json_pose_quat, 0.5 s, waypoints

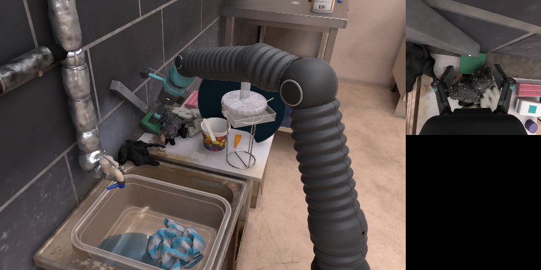R 648 -335 716, 54 -12 -83, 14 -96 23, 78. Camera 217 509 1261, 25 -79 -56, -95 -32 2
{"arm": {"position": [0.648, -0.335, 0.716], "rotation": [0.090, 0.952, 0.100, 0.274], "gripper": 0.078}}

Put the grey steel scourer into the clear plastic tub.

{"arm": {"position": [0.674, -0.338, 0.677]}}
